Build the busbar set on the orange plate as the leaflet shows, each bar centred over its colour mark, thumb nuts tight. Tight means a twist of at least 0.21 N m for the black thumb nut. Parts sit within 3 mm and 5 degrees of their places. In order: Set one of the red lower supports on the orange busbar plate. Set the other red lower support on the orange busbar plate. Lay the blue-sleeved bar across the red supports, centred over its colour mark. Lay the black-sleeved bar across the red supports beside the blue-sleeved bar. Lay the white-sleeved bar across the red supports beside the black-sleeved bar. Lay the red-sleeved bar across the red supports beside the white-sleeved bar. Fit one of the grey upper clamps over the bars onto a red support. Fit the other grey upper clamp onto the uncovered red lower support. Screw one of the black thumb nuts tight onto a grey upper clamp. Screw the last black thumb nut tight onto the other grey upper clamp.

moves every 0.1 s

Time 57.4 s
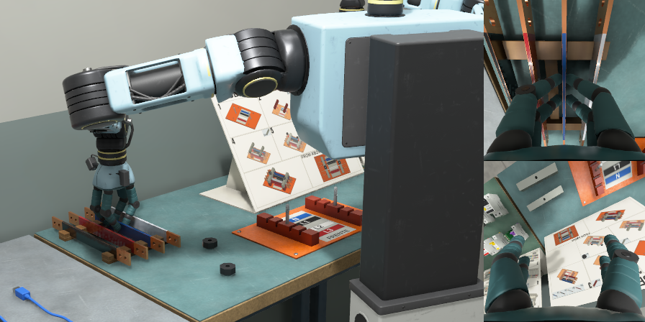C517 R568593719500600500406500467112t519434631i519566631m481566631r481434631e635553685 L434657646500600500572500569002t519509632i519490632m481491632r481509632e440574575

Lt500476485i500535474m500535474r500465475
Lt500468477i500543460m500544460r500456461
Li500542461m500542461
L501492499r500458462
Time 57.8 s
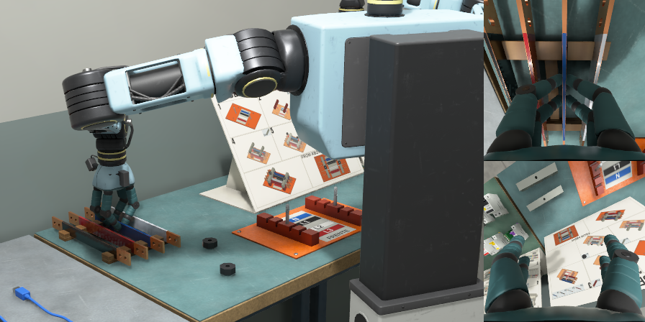C517 R567593719500600500406500467112t519434631i519566631m481566631r481434631e635553685 L434657646500600500572500569000t519507630i519493631m481493631r481507630e440574575

L502482499t500471479
L506470500500498500500
L514463502500495500500
L528464504500488500500
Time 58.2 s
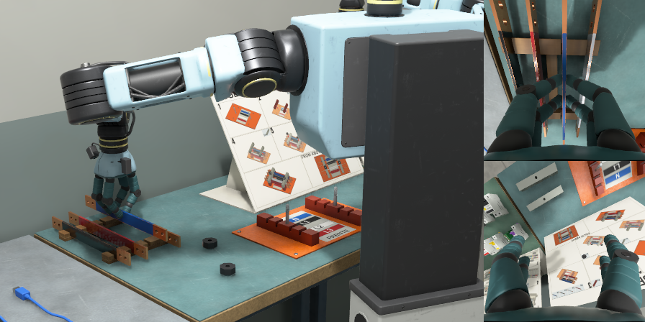C517 R567593719500600500406500467112t519434631i519566631m481566631r481434631e635553685 L436649647500600500570500571000t519507630i519493631m481493631r481507630e440571573

L546474507500479500500
L560486509500471500500
L570494510500467500500
L575498511500465500500
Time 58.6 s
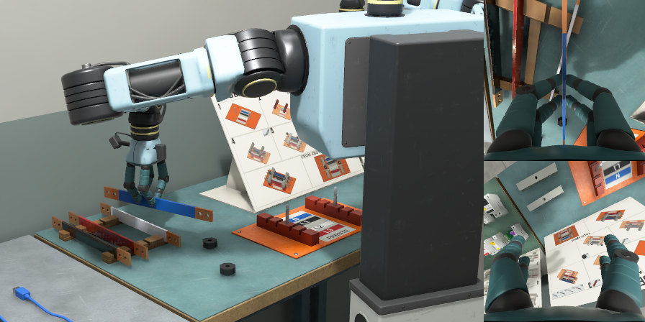C517 R567593719500600500406500467112t519434631i519566631m481566631r481434631e634553685 L454644650499600500546500589000t519507630i519493631m481493631r481507630e440572575

L577499511500464499500e505520531
L577500511500463499500e508524536
L577500511500463499500e511525540
L577500510500463499500
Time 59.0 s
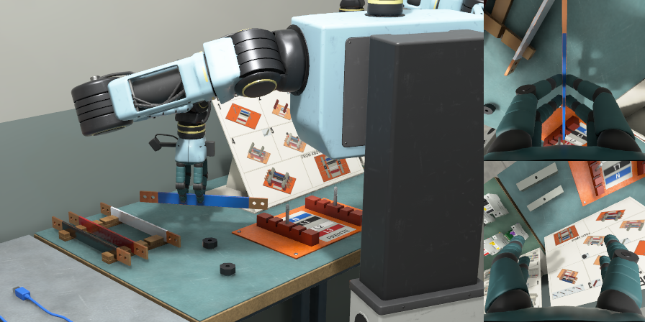C517 R568593719500600500406500467112t519434631i519566631m481566631r481434631e634553685 L478645653499600500508500600000t519507630i519493631m481493631r481507630e442579585

L577499510500463499500
L577499511500463499500
L577499511500463499500
L577500511500463500500
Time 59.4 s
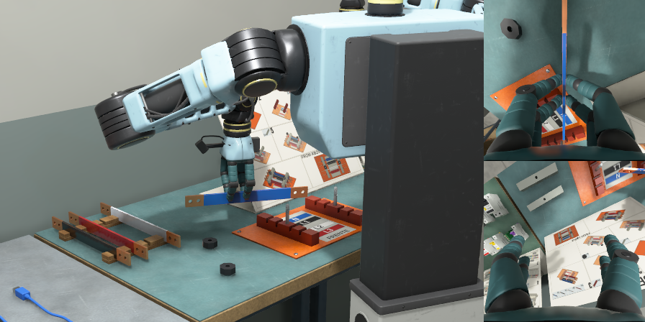C517 R568593719500600500406500467112t519434631i519566631m481566631r481434631e635553685 L503645657499600500468500595000t519507630i519493631m481493631r481507630e449589600

L576500510500463500500
L569500509501466500500
L558501507501472499500
L541504505501480499500
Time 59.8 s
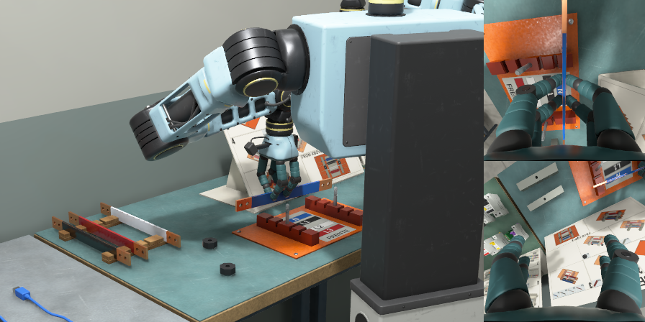C517 R568593719500600500406500467112t519434631i519566631m481566631r481434631e635553685 L524646660499600500437500577000t519507630i519493631m481493631r481507630e463598613

L524509502501488499500
L511510500
hold
L501503499
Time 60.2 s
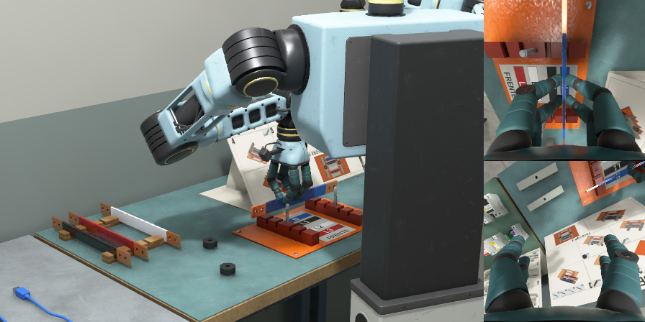C517 R568593719500600500406500467112t519434631i519566631m481566631r481434631e635553685 L528649661499600500431499572000t519507630i519493631m481493631r481507630e468601616

L500500499500500499500
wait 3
Lt500472481i500542461m500542461
hold
hold
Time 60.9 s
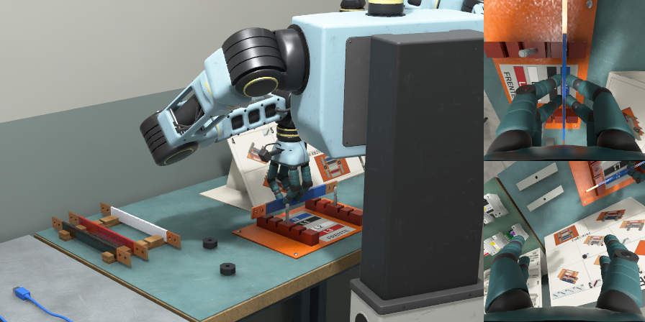C517 R568593719500600500406500467112t519434631i519566631m481566631r481434631e635553685 L528649661500600500431500572000t519507630i519493631m481493631r481507630e468601615

hold
hold
L499499499
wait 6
L500502499
L500506500
L500509500
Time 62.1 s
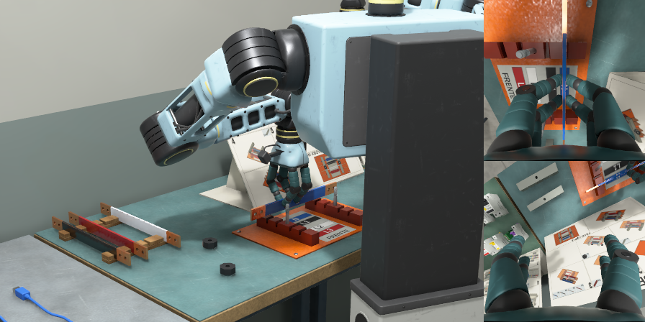C517 R568593719500600500406500467112t519434631i519566631m481566631r481434631e635553685 L528650661500600500431500572000t519507630i519493631m481493631r481507630e467602615

L500510499
L500510499
L500509499
L500506499
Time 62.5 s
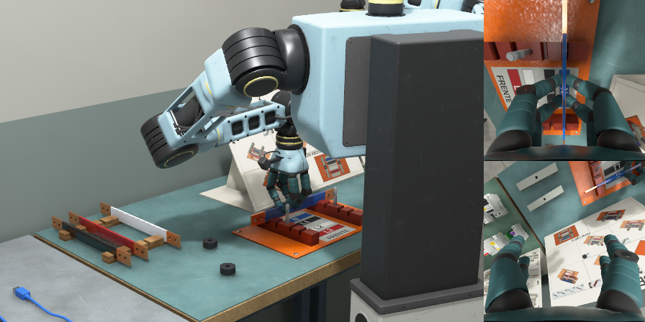C517 R568593719500600500406500467112t519434631i519566631m481566631r481434631e635553685 L528654661500600500431500572000t519507630i519493631m481493631r481507630e468602615

hold
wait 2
L500500499t500478487i500535472m500535473r500465473
Lt500492496i500514493m500514493r500486493
Lt500501500i500499500m500499500r500501500
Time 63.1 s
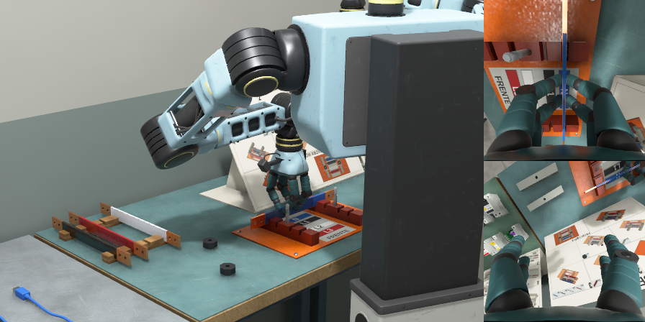C517 R568593719500600500406500467112t519434631i519566631m481566631r481434631e635553685 L528654661500600500431500572000t519508630i519492631m481492631r481508631e468603614

Lt500503500i500497500m500497500r500503500
Lr500503500
hold
L500498499
L500489499
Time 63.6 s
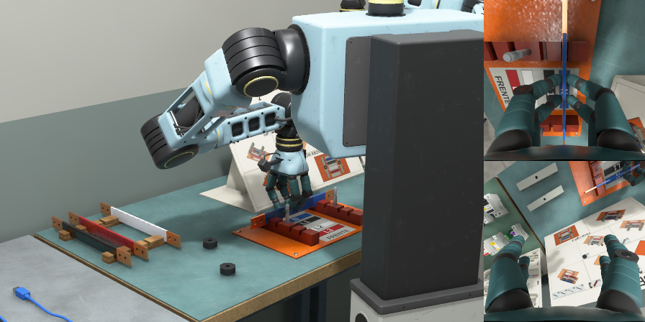C517 R568593719500600500406500467112t519434631i519566631m481566631r481434631e635553685 L528654661500600500431500572005t519510630i519489631m481489631r481511631e468603614

L498479498500501500500
L491471496500504500500
L481469493500508500500i500499500m500499500
L465475489500514500500t500501500i500498500m500498500r500501500
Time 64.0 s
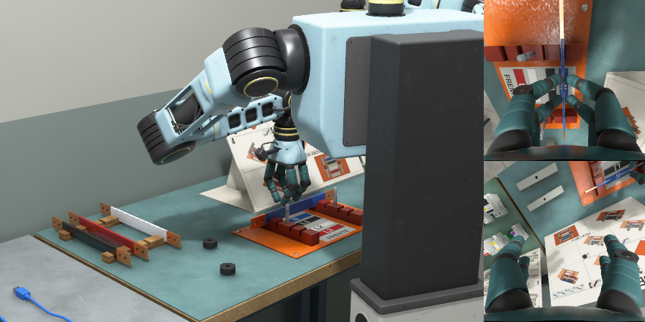C517 R568593719500600500406500467112t519434631i519566631m481566631r481434631e635553685 L526647661500600500433500575005t519510630i519489631m481489631r481511631e465600614

L450485485500521500500t500502501
L438493483500525500500r500502500
L432497481500528501500
L430499480500529501500t500501500
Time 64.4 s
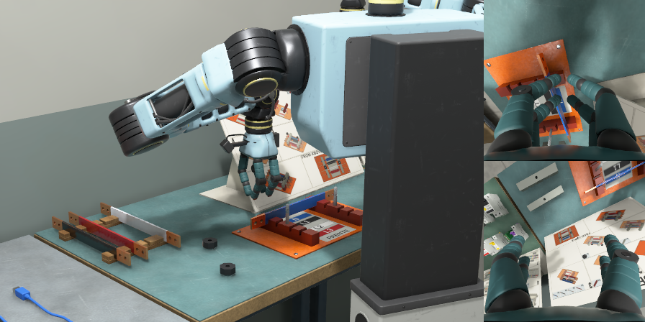C517 R568593719500600500406500467112t519434631i519566631m481566631r481434631e635553685 L509643656500600500454500589008t519512631i519488631m481488631r481512631e453593604

L430500479500529501500
L430500479499529500500
L430500480499529500500
L430499480500530501500
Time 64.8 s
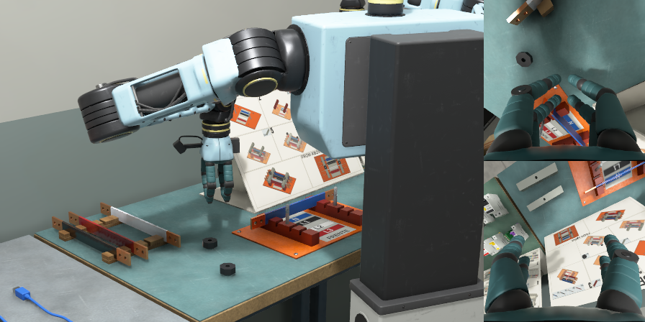C517 R568593719500600500406500467112t519434631i519566631m481566631r481434631e635553685 L486643650501600500484500599009t519513631i519488631m481488631r481513631e443582587

L430499480500530501500
L430499480500530501500
L430499480500529500500
L430499480500529500500
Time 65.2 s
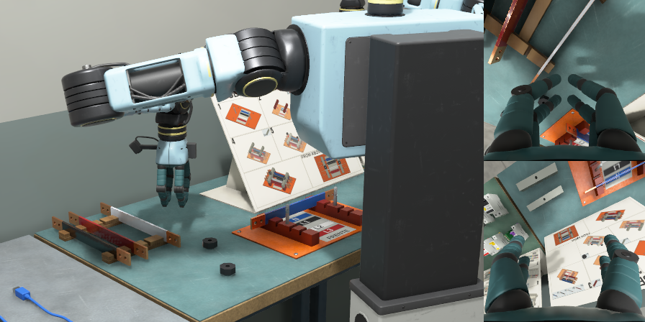C517 R568593719500600500406500467112t519434631i519566631m481566631r481434631e635553685 L464643644500600500516500599009t519513631i519488631m481488631r481513631e440571573

L430500480500529501500
L430500479500530501500
L430500479500530501500
L432499480501529501500
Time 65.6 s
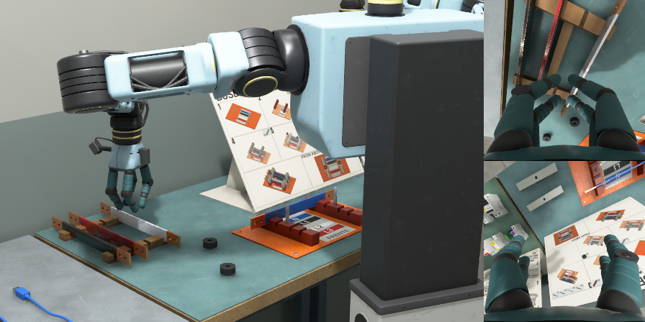C517 R568593719500600500406500467112t519434631i519566631m481566631r481434631e635553685 L444644638500600500543500590009t519513631i519488631m481488631r481513631e440564565

L435499482501528501500
L446501484500523501500
L460504488500518501500
L476509492500511501500
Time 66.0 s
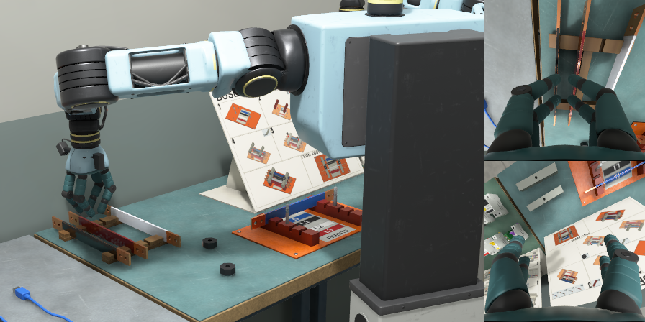C517 R567593719500600500406500467112t519434631i519566631m481566631r481434631e635553685 L422644633501600500568500573009t519513631i519488631m481488631r481513631e440562563

L489511496
L497509498
hold
hold
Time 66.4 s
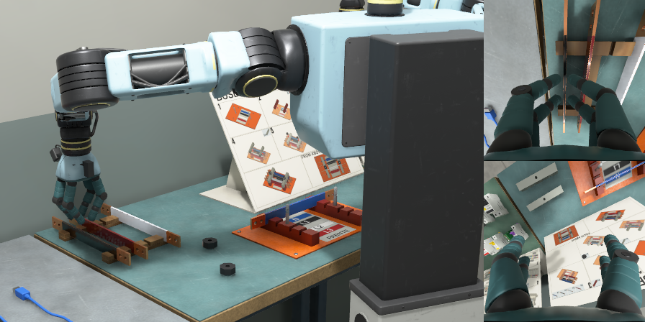C517 R567593719500600500406500467112t519434631i519566631m481566631r481434631e635553685 L419647632500600500572500569009t519513631i519488631m481488631r481513631e440563563

hold
hold
hold
hold
L502499500
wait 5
L502509500t500502500i500498500m500498500r500502500
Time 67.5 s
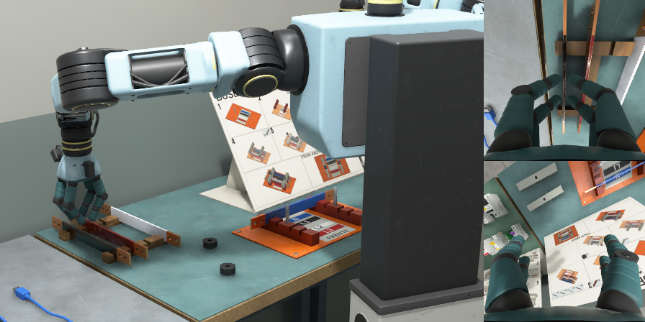C517 R567593719500600500406500467112t519434631i519566631m481566631r481434631e634553685 L419647632500600500572500569009t519513631i519488631m481488631r481513631e440563563

L502519500500501500500
L502527500i500498500m500498500
L501527499
L501519499
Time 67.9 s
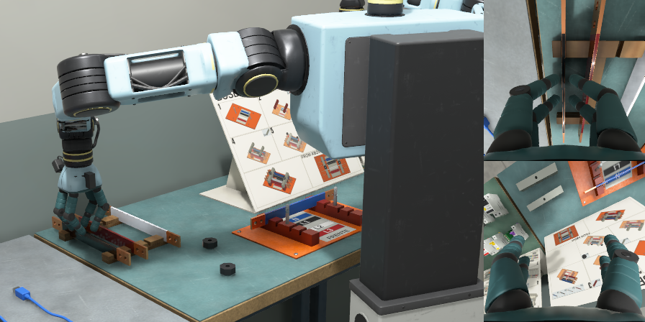C517 R567593719500600500406500467112t519434631i519566631m481566631r481434631e634553685 L419654632500600500573500569013t519515631i519486631m481486631r481515631e440566566

hold
hold
hold
hold
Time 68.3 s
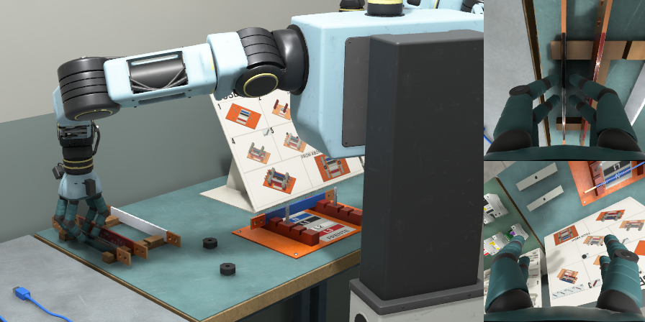C517 R568593719500600500406500467112t519434631i519566631m481566631r481434631e635553685 L419657632500600500573500569013t519515631i519485631m481485631r481515631e440567566

hold
Lt500496500i500505500m500505500r500496500
hold
Lt500496500r500496500
Lt500496500i500505500m500505500r500495500
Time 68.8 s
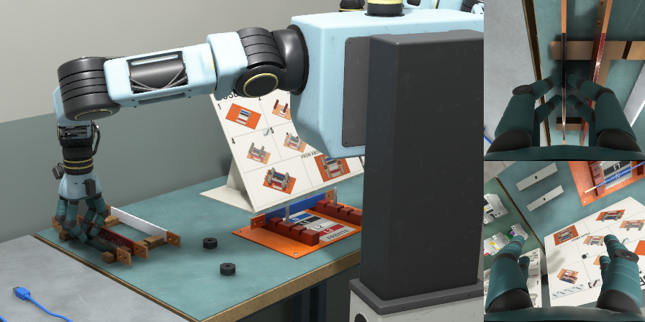C517 R567593719500600500406500467112t519434631i519566631m481566631r481434631e634553685 L419657632500600500573500569006t519511631i519489631m481489631r481511631e440567566

Lt500496500i500505500m500505500
Lt500496500i500503500m500505500r500495500
Lt500494497i500510495m500510495r500491495
Lt500482489i500528482m500528482r500473483
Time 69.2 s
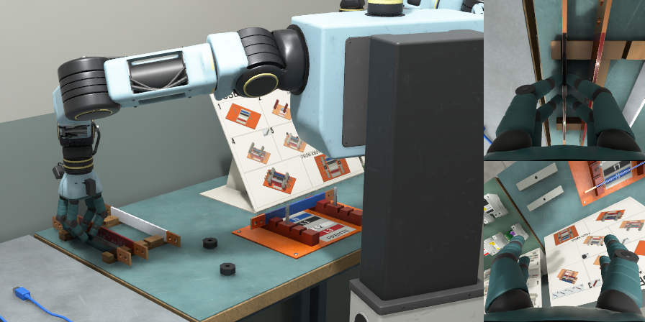C517 R568593719500600500406500467112t519434631i519566631m481566631r481434631e634553685 L419657632500600500573500569000t519508631i519492631m481492631r481509631e440567566

Lt500472480i500541465m500541465r500460466
Lt500470478i500543461m500542461r500458462
L502493500r500459463
L502483500t500472480i500542462
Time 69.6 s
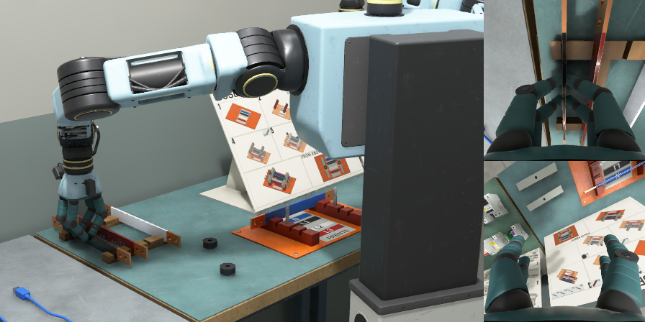C517 R567593719500600500406500467112t519434631i519566631m481566631r481434631e635553685 L419657632500600500573500569000t519507629i519493630m481493631r481507630e440567566

L506472500500501500500
L512462501500503500500
L526461502500508500500
L542469504500513500500
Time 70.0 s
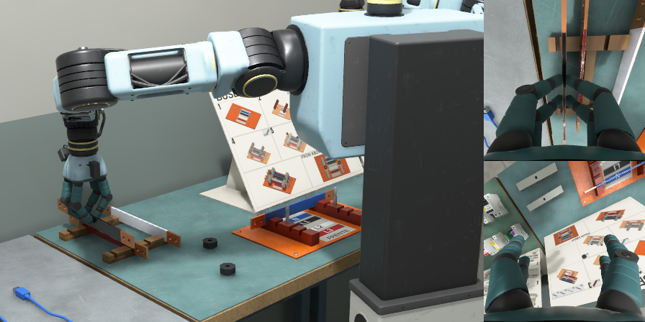C517 R567593719500600500406500467112t519434631i519566631m481566631r481434631e635553685 L424646633499600500576500565000t519507629i519493630m481493631r481507630e440563563

L556479506500518500500
L565488507500521499500
L570492508500523499500
L573493507499523499500
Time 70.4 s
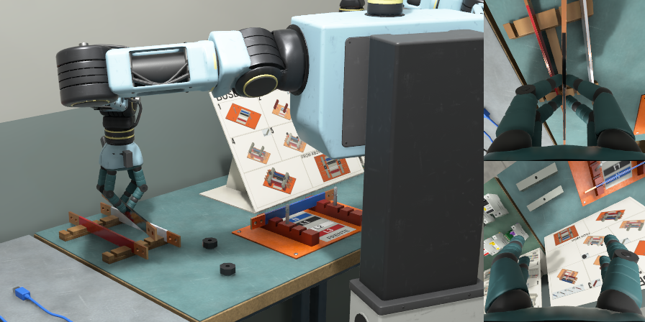C517 R567593719500600500406500467112t519434631i519566631m481566631r481434631e634553685 L443642635499600501588500547000t519507629i519493630m481493631r481507630e441561562

L574493508499523499500
L574493509499524499500
L573494510500524499500e498524527
L572494512500525499500e499527534
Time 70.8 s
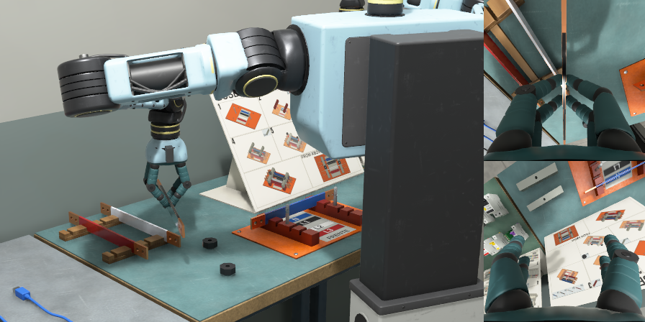C517 R567593719500600500406500467112t519434631i519566631m481566631r481434631e634553685 L466641638500600500597500522000t519507629i519493630m481493631r481507630e440567567

L571493513500525500500e501530541
L571493515500525500500e504533548
L570493517500525500500
L570493519500525499500
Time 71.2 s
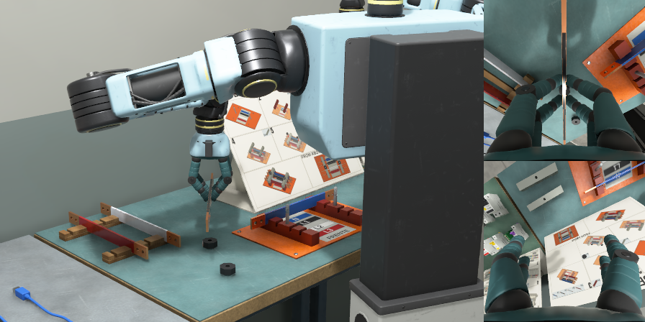C517 R568593719500600500406500467112t519434631i519566631m481566631r481434631e634553685 L488639643499600500600501495000t519507629i519493630m481493631r481507630e441577581

L570493521500526499500
L569492523500526499500
L569493523500527500500
L568492525500527500500
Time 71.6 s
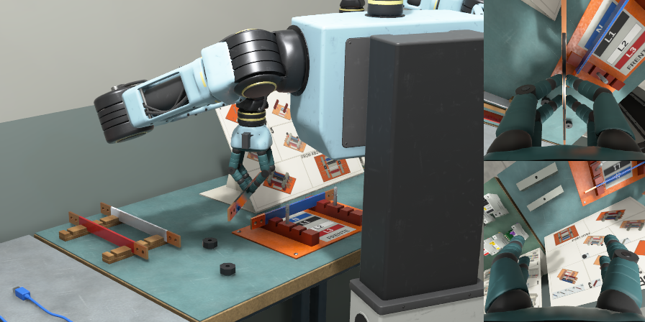C517 R568593719500600500406500467112t519434631i519566631m481566631r481434631e634553685 L510637651500600500594500466000t519507629i519493630m481493631r481507630e449587601

L567492526500527500500
L567492527500527499500
L563497526501526499500
L558505524501524499500
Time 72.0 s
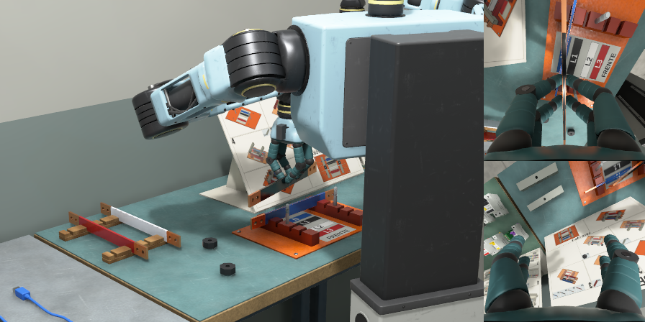C517 R568593719500600500406500467112t519434631i519566631m481566631r481434631e635553685 L531636659500600500580500440000t519507629i519493630m481493631r481507630e463591621

L547517520501520499500
L534529514500515499500
L520534508501509499500
L509531503
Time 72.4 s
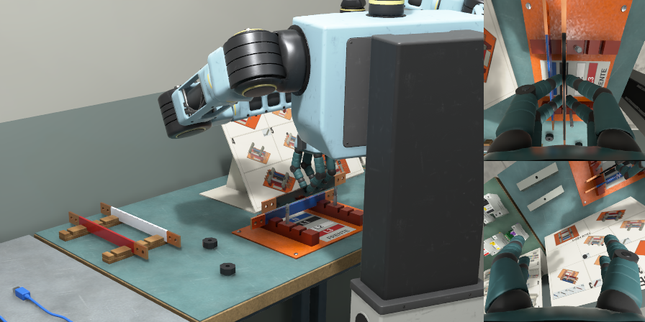C517 R568593719500600500406500467112t519434631i519566631m481566631r481434631e635553685 L542644664500600500569500428000t519507629i519493630m481493631r481507630e474593629

L502522500
hold
L499504499500500500500
hold
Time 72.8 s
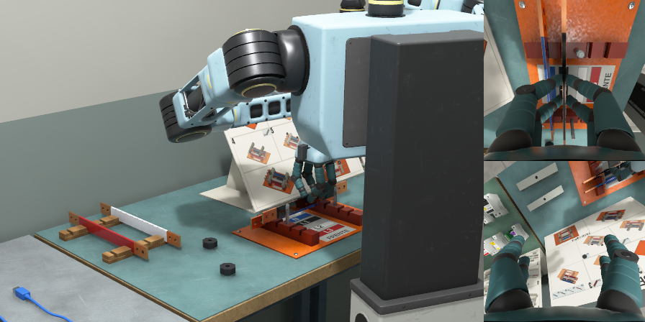C517 R568593719500600500406500467112t519434631i519566631m481566631r481434631e635553685 L542649665500600500569500428000t519507629i519493630m481493631r481507630e475594628

Lt500473481i500542461m500542460
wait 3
L499499498
L498499498
hold
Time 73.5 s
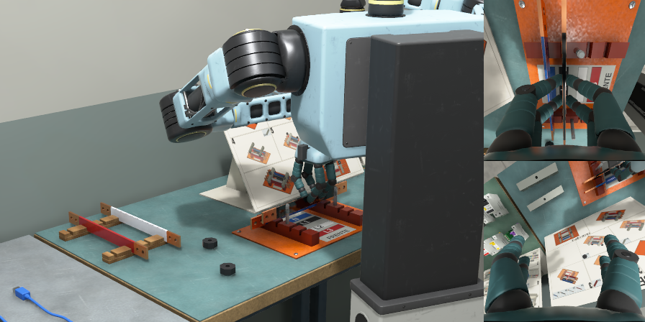C517 R568593719500600500406500467112t519434631i519566631m481566631r481434631e635553685 L542649665500600500569500428000t519507629i519493630m481493630r481507630e475594628

hold
hold
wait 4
L500496499498500502500
L501495499496500504500
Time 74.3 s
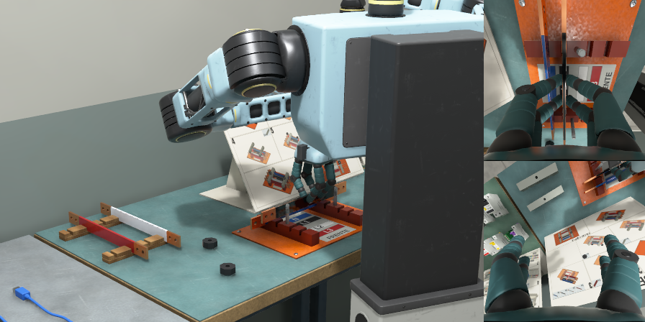C517 R568593719500600500406500467112t519434631i519566631m481566631r481434631e635553685 L542648664499600499569500427000t519507629i519493630m481493630r481507630e475594628

L501498499
L501504500498500503500
L500508499
L499510499
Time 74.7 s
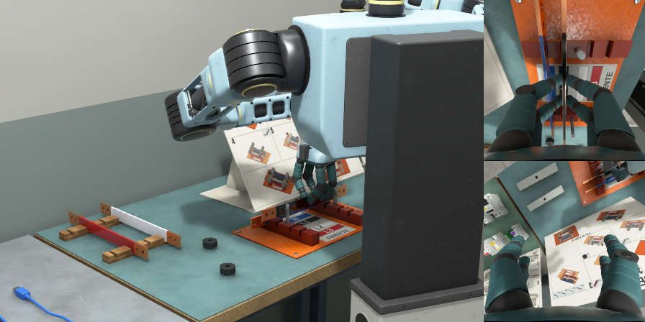C517 R568593719500600500406500467112t519434631i519566631m481566631r481434631e635553685 L542650665496600497569500427000t519507629i519493630m481493630r481507630e477594630

L499507499
hold
hold
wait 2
L500500498t500485492i500526484m500526483r500476485
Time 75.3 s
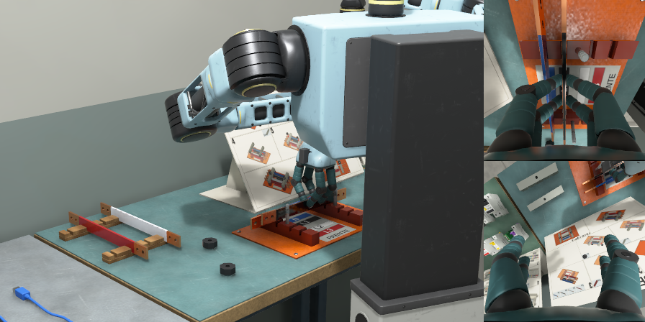C517 R568593719500600500406500467112t519434631i519566631m481566631r481434631e635553685 L542652665496600497569500427000t519507629i519493630m481493630r481507630e477595629

Lt500501500i500501500m500499500r500499500
Lt500502500i500498500m500498500r500502500
Lt500502500i500498500m500498500r500502500
Li500499499r500501499
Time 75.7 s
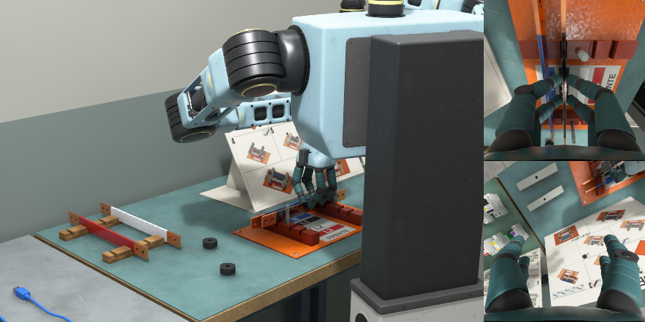C517 R568593719500600500406500467112t519434631i519566631m481566631r481434631e635553685 L542652664496600497569500428004t519510630i519490631m481490631r481510631e477595629

hold
L499494499
L499486499t500499500
L493480498500497500500
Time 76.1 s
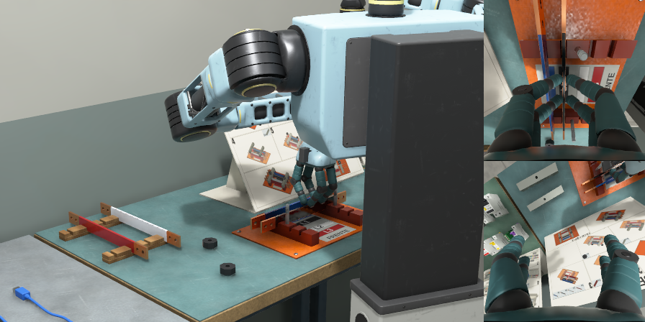C517 R568593719500600500406500467112t519434631i519566631m481566631r481434631e635553685 L542650664496600497569500427004t519510630i519490630m481490631r481510630e477594630

L484481497500493500500t500501501i500498501m500498500r500501501
L469486496500486500500t500503501m500497500r500502501
L453492494500479499500e465499474
L440496492501474499500
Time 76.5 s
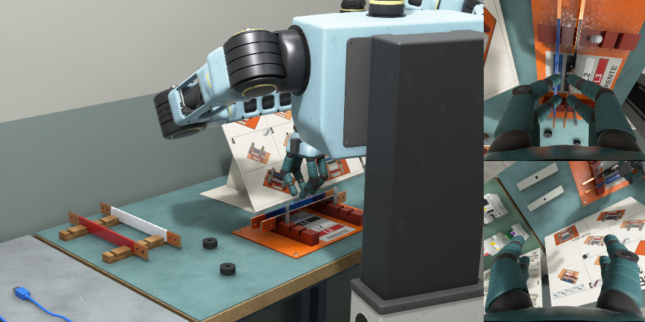C517 R568593719500600500406500467112t519434631i519566631m481566631r481434631e635553685 L535645664497600496577500436007t519511631i519488631m481488631r481512631e470592626

L432498491501470500500t500501500i500499500
L429498490501468500500
L428498491501467500500r500501500
L428498491500468500500
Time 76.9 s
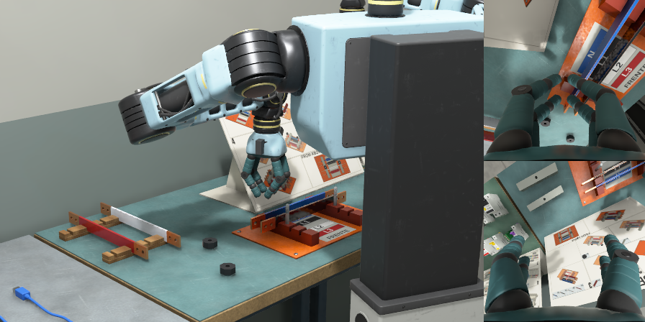C517 R568593719500600500406500467112t519434631i519566631m481566631r481434631e635553685 L513645661499600497594500466009t519512631i519488631m481488631r481512631e456591612

L428498491500468500500
L428498491500468501500
L428498490501467501500
L428498490501467501500
